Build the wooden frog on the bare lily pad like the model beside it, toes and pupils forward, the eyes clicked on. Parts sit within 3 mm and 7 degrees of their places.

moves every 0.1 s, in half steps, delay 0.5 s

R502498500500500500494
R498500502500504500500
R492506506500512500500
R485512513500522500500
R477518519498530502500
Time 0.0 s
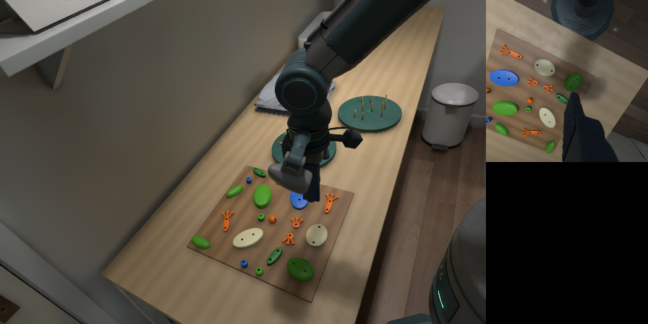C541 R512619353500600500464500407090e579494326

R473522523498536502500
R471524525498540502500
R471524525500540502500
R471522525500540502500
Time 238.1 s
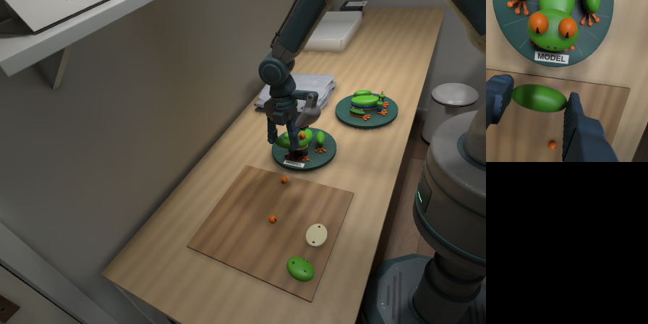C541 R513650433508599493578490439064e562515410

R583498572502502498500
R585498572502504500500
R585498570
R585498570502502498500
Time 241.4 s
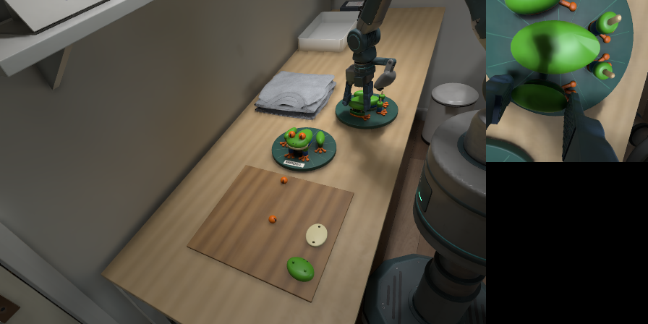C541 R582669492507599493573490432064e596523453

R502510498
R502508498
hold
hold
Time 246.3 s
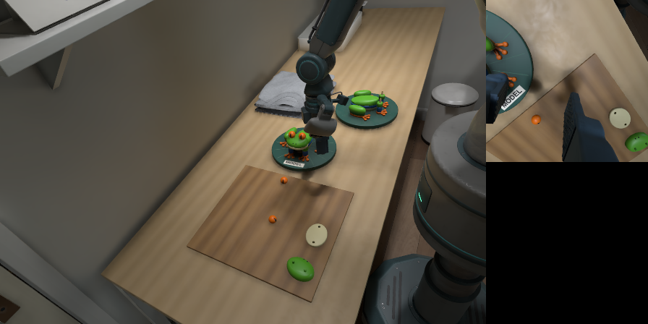C541 R528650417501599489503489401069e573506405

R473540395498528502500
R475540399498528502500
R478538407498526502500
R483532431498520502500
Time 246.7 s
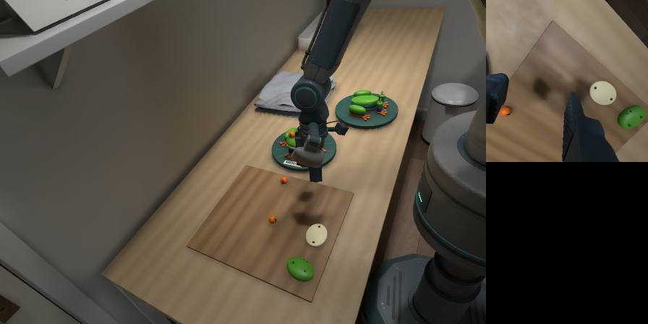C541 R520655395498599489483488402069e566508394

R488526455498514502500
R495516478
hold
hold
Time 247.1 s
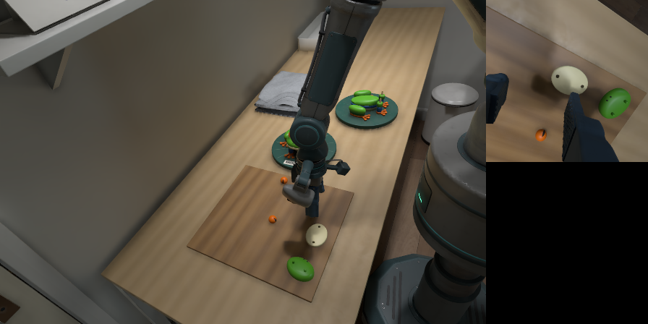C541 R514663373496599489464488407069e558514381

R502498500
hold
hold
R502498502500502500500
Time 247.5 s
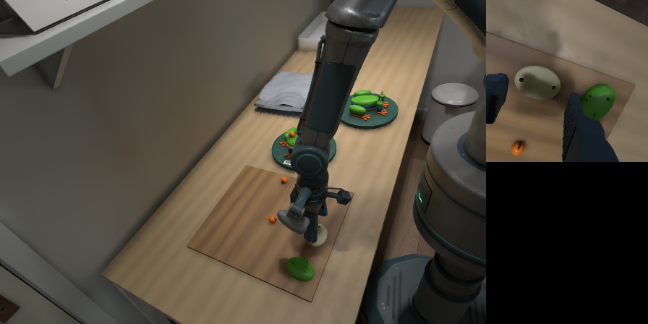C541 R511669362494599489454487412069e553518374

hold
R502504502500500500511
R504516502
R504530504
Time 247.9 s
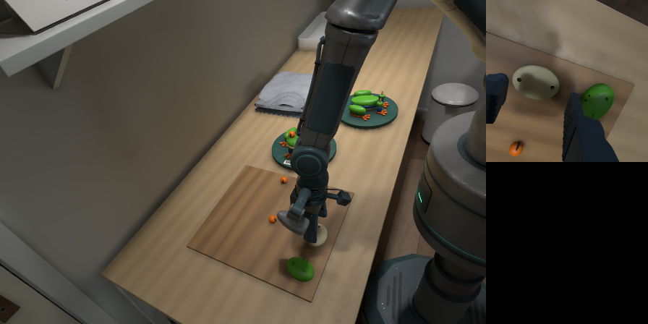C541 R511669362494599489455487412069e553519374

R504540504
R504542504
R504534502
R502524502
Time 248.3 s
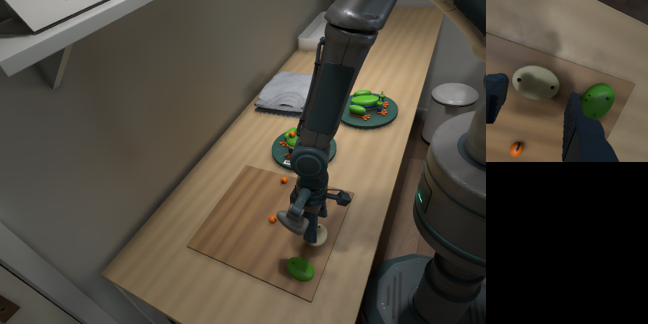C541 R511669362494599489454487412069e552519374

R504518502
R502512502
hold
hold
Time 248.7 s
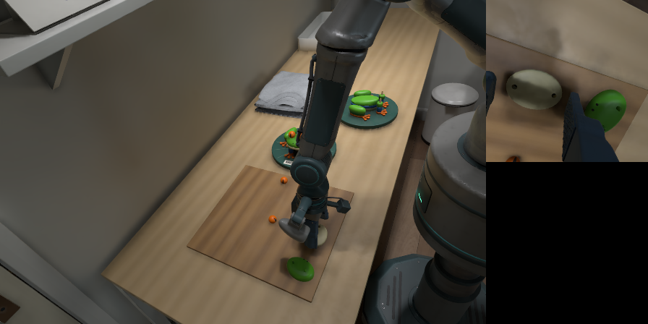C541 R511677362494599489454487412080e547525374

R502500500500500500488
hold
hold
hold
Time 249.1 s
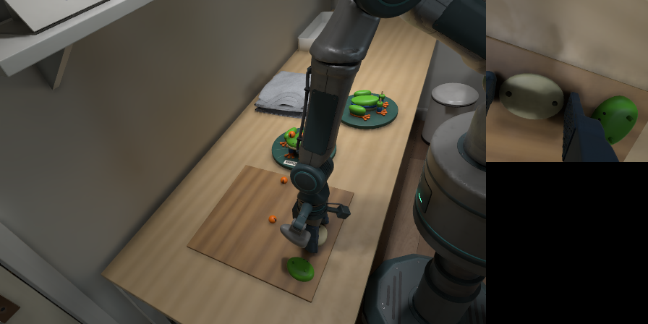C541 R511682363494599489454487412080e544528373

hold
hold
hold
hold
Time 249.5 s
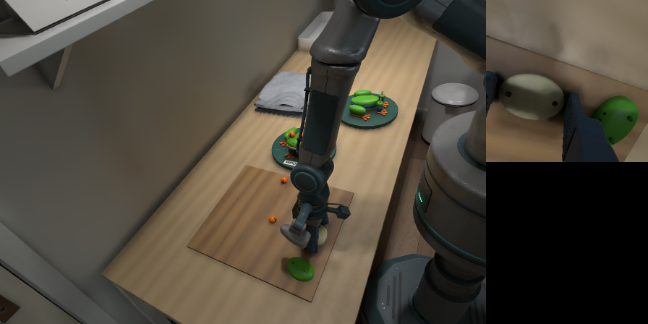C541 R511682363494599489454487412075e544528373

R502480502
R502458506
R507434528
R517424553
R520428579
R524442593500498500500
R527450599
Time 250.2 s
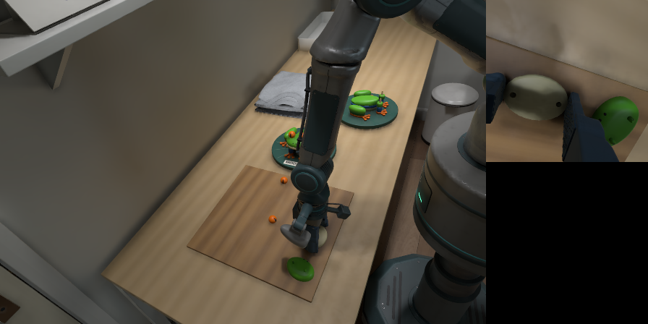C541 R511681363494599489454487412072e545527373

R529452601
R533456601
R533458603
R535464602
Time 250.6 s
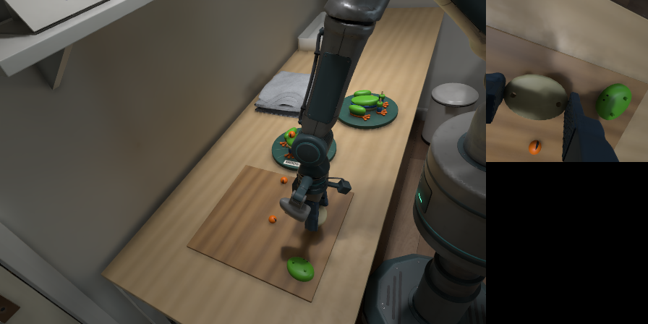C541 R513667372493599488454487412072e555516381

R539468604
R543476604502498498500
R547482604
R551490602
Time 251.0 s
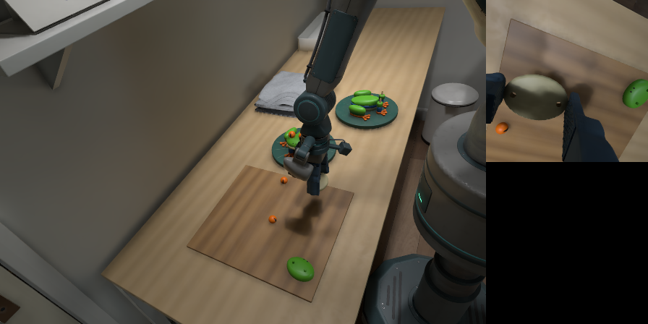C541 R519657393493599488455486412072e565509393

R555496600
R559500597
R563500595
R566500593
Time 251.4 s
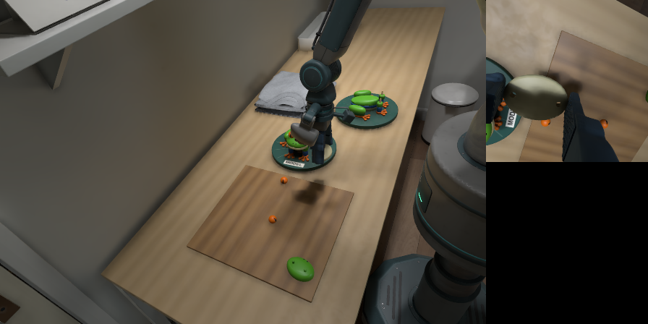C541 R527651415493599488455486412072e574505404

R570500591
R574504587500498498500
R576506583
R578510580
